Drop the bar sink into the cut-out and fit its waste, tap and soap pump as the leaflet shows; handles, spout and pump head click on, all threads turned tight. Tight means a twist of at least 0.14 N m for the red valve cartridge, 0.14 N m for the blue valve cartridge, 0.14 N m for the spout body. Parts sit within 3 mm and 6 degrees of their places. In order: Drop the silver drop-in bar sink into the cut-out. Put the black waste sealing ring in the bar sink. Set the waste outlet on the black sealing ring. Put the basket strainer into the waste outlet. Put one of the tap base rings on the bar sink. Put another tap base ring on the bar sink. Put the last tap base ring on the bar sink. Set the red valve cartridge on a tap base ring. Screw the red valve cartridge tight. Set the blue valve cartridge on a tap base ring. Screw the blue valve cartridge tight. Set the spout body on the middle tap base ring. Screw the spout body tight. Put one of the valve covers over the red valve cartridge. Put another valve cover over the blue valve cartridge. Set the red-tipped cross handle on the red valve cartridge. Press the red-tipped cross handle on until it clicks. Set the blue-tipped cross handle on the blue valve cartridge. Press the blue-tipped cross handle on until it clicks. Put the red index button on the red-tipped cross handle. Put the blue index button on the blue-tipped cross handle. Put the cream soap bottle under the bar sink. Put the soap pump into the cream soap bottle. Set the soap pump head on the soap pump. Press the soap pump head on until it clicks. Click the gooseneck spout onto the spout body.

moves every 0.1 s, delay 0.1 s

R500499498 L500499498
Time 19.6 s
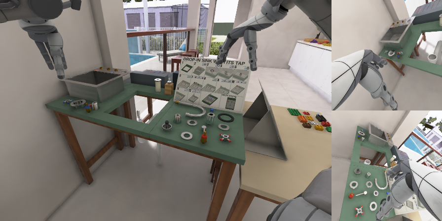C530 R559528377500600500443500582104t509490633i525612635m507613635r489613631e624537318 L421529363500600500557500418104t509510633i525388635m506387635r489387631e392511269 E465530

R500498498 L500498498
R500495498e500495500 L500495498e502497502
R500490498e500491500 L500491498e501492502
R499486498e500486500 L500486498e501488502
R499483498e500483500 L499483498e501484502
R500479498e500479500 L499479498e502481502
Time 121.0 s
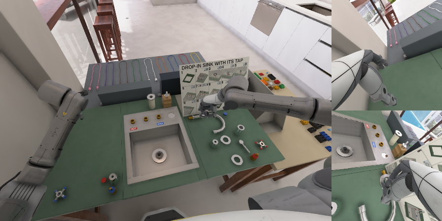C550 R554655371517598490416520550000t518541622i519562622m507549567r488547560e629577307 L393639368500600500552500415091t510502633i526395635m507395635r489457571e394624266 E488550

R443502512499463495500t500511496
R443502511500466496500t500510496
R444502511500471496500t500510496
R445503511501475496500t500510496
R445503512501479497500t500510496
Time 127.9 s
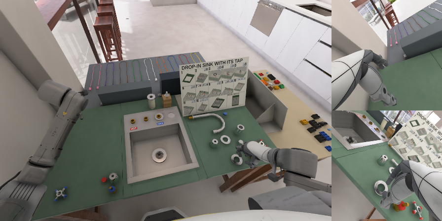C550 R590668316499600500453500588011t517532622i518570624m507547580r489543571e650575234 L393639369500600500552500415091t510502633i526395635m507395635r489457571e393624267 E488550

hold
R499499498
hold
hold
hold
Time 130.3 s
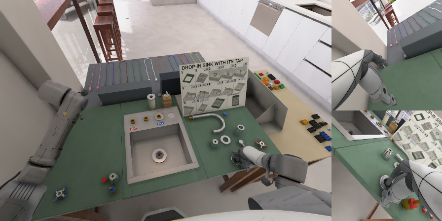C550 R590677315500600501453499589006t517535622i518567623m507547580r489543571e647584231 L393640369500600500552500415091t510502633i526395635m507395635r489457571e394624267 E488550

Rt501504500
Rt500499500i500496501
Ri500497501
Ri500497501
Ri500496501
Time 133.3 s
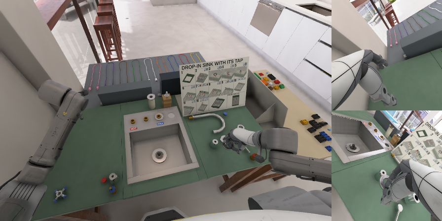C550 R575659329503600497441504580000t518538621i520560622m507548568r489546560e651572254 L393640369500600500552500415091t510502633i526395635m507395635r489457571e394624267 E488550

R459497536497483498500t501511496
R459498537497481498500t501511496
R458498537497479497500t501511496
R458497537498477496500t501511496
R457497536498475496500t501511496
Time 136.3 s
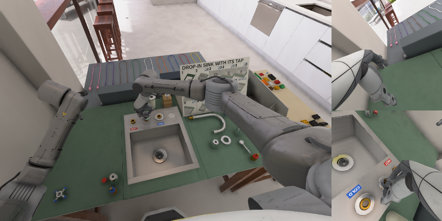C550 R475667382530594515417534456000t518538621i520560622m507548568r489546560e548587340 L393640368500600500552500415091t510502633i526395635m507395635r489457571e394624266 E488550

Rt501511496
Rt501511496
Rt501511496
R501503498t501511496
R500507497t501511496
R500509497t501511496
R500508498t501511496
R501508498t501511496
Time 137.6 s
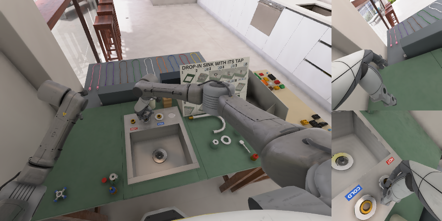C550 R475672382530594515417534456000t518538621i520560622m507548568r489546560e546590338 L393640368500600500552500415091t510502633i526395635m507395635r489457571e394624266 E488550

Rt501511496
Rt501511496
Rt500508498i501492497
Rt500503499i500497499
Rt500499500i500501500
hold
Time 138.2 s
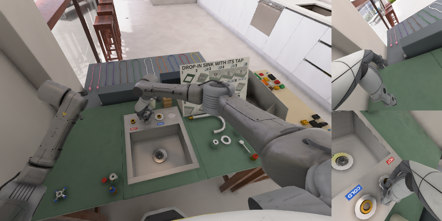C550 R475672382530594515417534456000t518538622i519559623m507548568r489546560e546590338 L393640368500600500552500415091t510502633i526395635m507395635r489457571e394624266 E488550

Rt500499500i500501500
Ri500502500
Rt500498499i500504500
Rt500497499i500505500
hold
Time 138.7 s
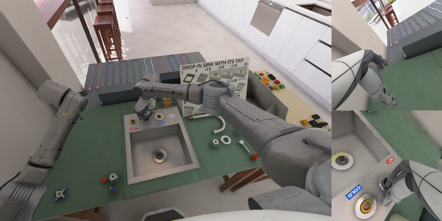C550 R475672382530594515417534456003t517536622i520561622m507548568r489546560e546590338 L393640368500600500552500415091t510502633i526395635m507395635r489457571e394624266 E488550

Rt500500501i499505501
Rt500502501i499504502
Rt500502500i499504502
Ri499504502
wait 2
R501492498t500498500i499508502m500499503r500499503e500494503
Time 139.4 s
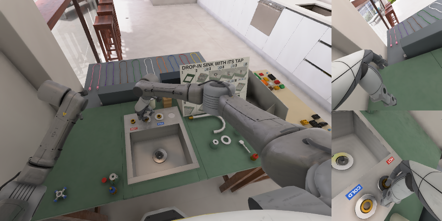C550 R475672382530594515417534456005t517535621i519564622m507548568r489546560e546590338 L393640368500600500552500415091t510502633i526395635m507395635r489457571e394624266 E488550

R505484497501501500500t499497501i498509503m500499506r500499506e509490506
R520479493500504501500i499505501m500500506r500499506
R538479487499506502500i500499500m500500507r500499506
R550486482499509502500t500499500m500500506r500499505
R554493481498511503500r500499504
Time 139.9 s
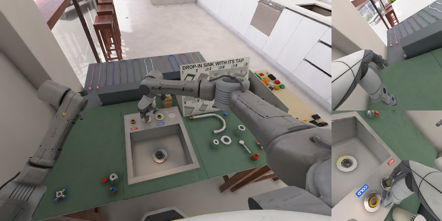C550 R483665379530594514414533460011t517533622i518572624m507548575r489545567e561586340 L394640368501600500552500415091t510502633i526395635m507395635r489457571e395624266 E488550

R554498481498514503500m500500503r500499503
R554499481498517504500
R554499481498520505500
R554498481499522506500
R555498481499524506500
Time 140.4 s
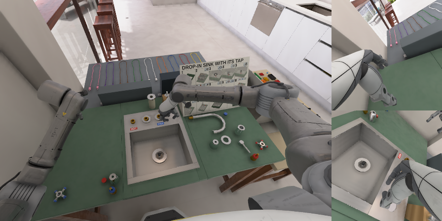C550 R510663369525597505405526485010t517532622i518570624m507547580r489543571e595587331 L393639368500600500552500415091t510502633i526395635m507395635r489457571e394624266 E488550

R555499481500526507500e558495460
R555499481501527507500
R554499480501527507500
R554499480502526507500
R554499480502524506500
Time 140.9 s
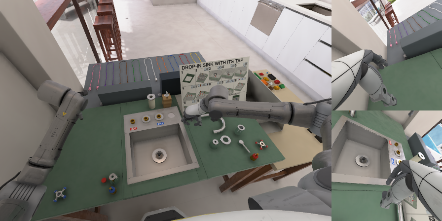C550 R538662359513599496406513531010t517532622i518570624m507547580r489543571e626584308 L393639368500600500552500415091t510502633i526395635m507395635r489457571e394624266 E488550

R554499480502521505500
R553499480503519504500
R553500480503516503500
R553501480502513502500
R551505481502510502500
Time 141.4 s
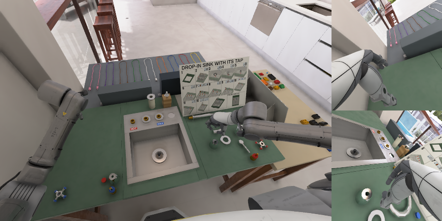C550 R566662350502600498423503564010t517532622i518570624m507547580r489543571e645575281 L393639368500600500552500415091t510502633i526395635m507395635r489457571e394624267 E488550

R547510482502508501500
R532515488501506500500
R514517494
R503511498
hold
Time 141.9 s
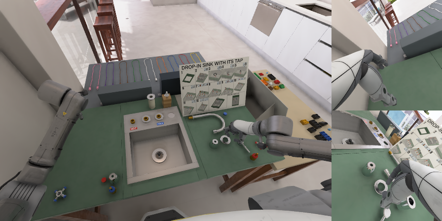C550 R585667343500600500432500573010t517532622i518570624m507547580r489543571e650571268 L393639369500600500552500415091t510502633i526395635m507395635r489457571e393624267 E488550

R500499499
hold
hold
hold
R499499499
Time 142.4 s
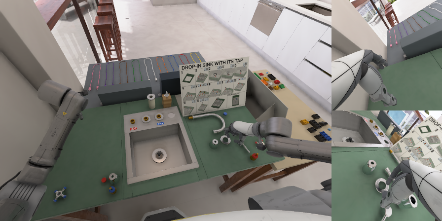C550 R585669343500600500432500573010t517532622i518570624m507547580r489543571e650571267 L393639369500600500552500415091t510502633i526395635m507395635r489457571e394624267 E488550

R498499499
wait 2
R499499499
hold
R499502499
R499506499501501500500
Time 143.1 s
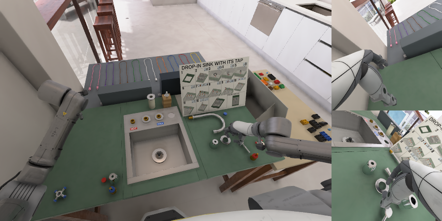C550 R585669343500600500432500573010t517532622i518570624m507547580r489543571e649572267 L393639369500600500552500415091t510502633i526395635m507395635r489457571e394624267 E488550

R498511499
R498516498
R498516499
R499514499
R499509498
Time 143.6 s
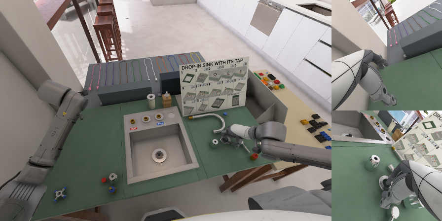C550 R584676343500600500433500574010t517532622i518570624m507547580r489543571e648579266 L393639369500600500552500415091t510502633i526395635m507395635r489457571e394624267 E488550

R500503498500500500500
hold
Ri500501501
R500502498
Rt500501500i500500501
Rt501504500i500496501
hold
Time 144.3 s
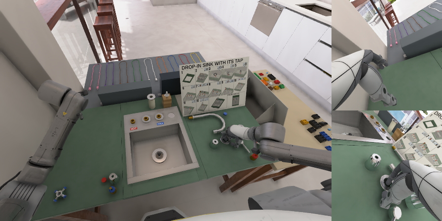C550 R585677343499600501433499574010t517532622i518569623m507547580r489543571e648580266 L393639369500600500552500415091t510502633i526395635m507395635r489457571e394624267 E488550

Rt500504501
Rt501504500i501496500
Rt500499500i501496501
hold
Ri500496501
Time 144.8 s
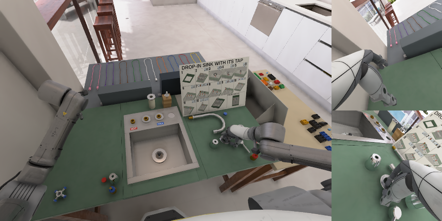C550 R584677343500600501433499574003t517536622i519564623m507547580r489543571e648580266 L393639369500600500552500415091t510502633i526395635m507395635r489457571e394624267 E488550

Ri500496501
Ri500496501
Ri500501500
Rt500505499i500497499m499500499r500500499
Rt501510497i501493496m500500496r500500497
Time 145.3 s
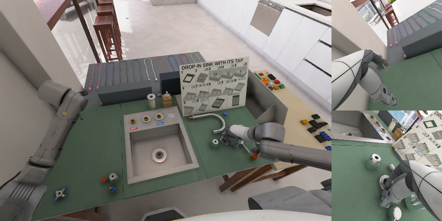C550 R584677343500600501433499574004t517534622i519561623m507547580r489543571e648580266 L393639369500600500552500415091t510502633i526395635m507395635r489457571e394624267 E488550

Rt501513496i502489495
Rt501511496m500500497r500500497
R500500498t501511496m500500497r500500497
Rt501511497m500500497r500500497
R500499498t500511497m500500497r500500497
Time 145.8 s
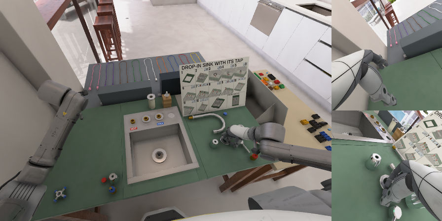C550 R585677343500600500433500574001t518537621i520560622m507547575r489543567e648580266 L393639369500600500552500415091t510502633i526395635m507395635r489457571e394624267 E488550

Rt500511497m500500497r500501497
Rt501510497i502489495m500500497r500501497
Rt501510497m500500497r500501497
Rt500510496m500500497
Rt501510496m500501497r500501498
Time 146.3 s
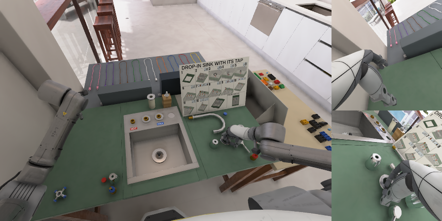C550 R585677343500600500433500574000t518537622i521560623m507547570r489544562e648580266 L393639369500600500552500415091t510502633i526395635m507395635r489457571e394624267 E488550

R499499499t501510496
R499494499t501510497r499502499
R499486499t500507498i499493497
R496472500500499500500t500503499i499496498
R491461501499497500500t500503499
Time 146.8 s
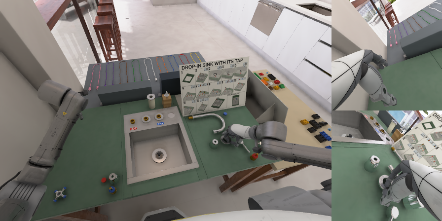C550 R584673343500600500432500574001t518537622i519560623m507548568r489547560e648578266 L393639368500600500552500415091t510502633i526395635m507395635r489457571e393624267 E488550

R476463506499495499500t500504499
R459472510499493498500
R448483513498491498500t500506498i501494497
R446491514498489498500t500507497i501493496
R444496515498487498500t501509497i502492495
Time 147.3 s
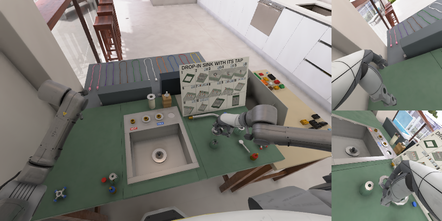C550 R567659348503600498424503565001t517537622i519560623m507548568r488547560e647572278 L393639369500600500552500415091t510502633i526395635m507395635r489457571e394624267 E488550

R444497514498485497500t501510497i502491495
R443498514498482496500t501511496i502489494
R443498514497481496500t501511496
R443498514498479495500t501512496
R444498514498478495500t501512496
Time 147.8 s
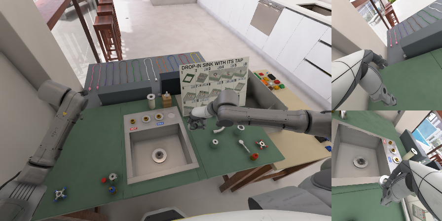C550 R537659356511599495408512538001t517537622i519560623m507548568r488547560e630584303 L393639368500600500552500415091t510502633i526395635m507395635r489457571e394624266 E488550

R444498514499477494500t501512496
R443498513499476494500t501512496
R444498513500477494500t501512496
R444498513500479495500t500511496i502488494
R445499513501480495500t500511496
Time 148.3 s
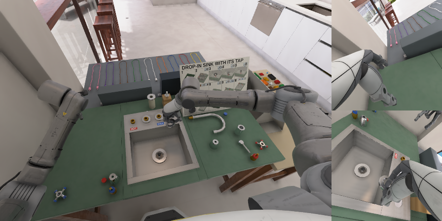C550 R508659364523597501403523496001t517537622i519560623m507548568r488547560e602587328 L393639368500600500552500415091t510502633i526395635m507395635r489457571e394624266 E488550

R445499513501481495500t500511496
R445498513502483496500t500512496
R445498513502486497500t500512496
R445499513502488498500t500512496
R446500513502490498500t500512496
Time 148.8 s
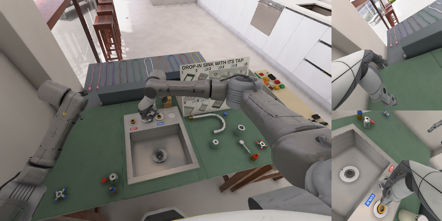C550 R479659372529595510411531467001t517537622i519560623m507548568r488547560e567585340 L393639368500600500552500415091t510502633i526395635m507395635r489457571e394624266 E488550

R448504512502492498500t500512496
R452509512502494499500t500511496
R468515508501496500500t500511496
R487517503501498500500t500511496
R500512500t500512496
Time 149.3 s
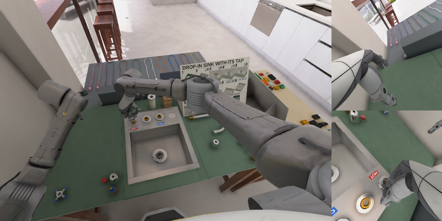C550 R456664378531594514417534456001t517537622i519560623m507548568r488547560e532584337 L394640368500600500552500415091t510502633i526395635m507395635r489457571e395624266 E488550

R503504499t500512496
R503500499501500501500t500508498i502492496
Rt499504499i501495498
Rt499504499
R500502498499500501500t500504498i501495497
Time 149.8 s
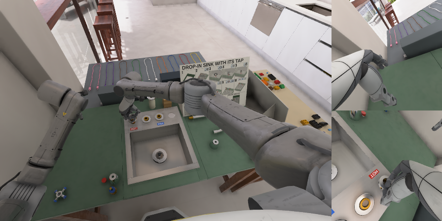C550 R456666378530594516417534456001t517537622i519560623m507548568r488547560e529586336 L393639368500600500552500415091t510502633i526395635m507395635r489457571e394624266 E488550

R500506497498500502500t500504498
R501508497t500504498
R501507498t500505499
R501507498t499505499
R502506498500501500500t499505499
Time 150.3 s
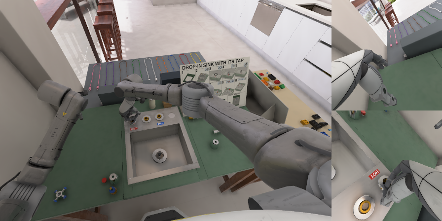C550 R455670377529595514416532456002t517536622i520560623m507548568r488547560e528588335 L393639368500600500552500415091t510502633i526395635m507395635r489457571e394624266 E488550

R503503499t499505499
R503500499500500500500t499505499
R503499499t499505499
Rt500505499
Rt500505498
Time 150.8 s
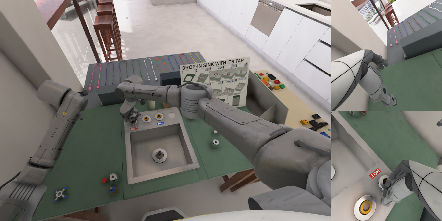C550 R456672377529595513416532456001t517537622i520560623m507548568r488547560e527589334 L394639368500600500552500415091t510502633i526395635m507395635r489457571e395624266 E488550

Rt500505498
Rt500505498
Rt499505499
Rt499504499
R504498498t499504499
Rt500505499
Rt500505499
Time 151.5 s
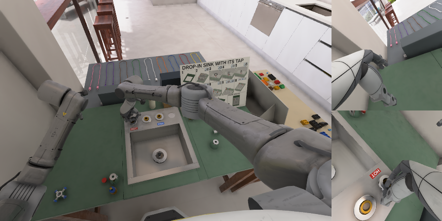C550 R456672377529595514416532456001t517537622i520560623m507548568r488547560e527589334 L394640368500600500552500415091t510502633i526395635m507395635r489457571e395624266 E488550

Rt500505498i501494497
Rt500507497i501492496
Rt500504499i501495498
Rt500501500i500499500
Rt500499500i500501500
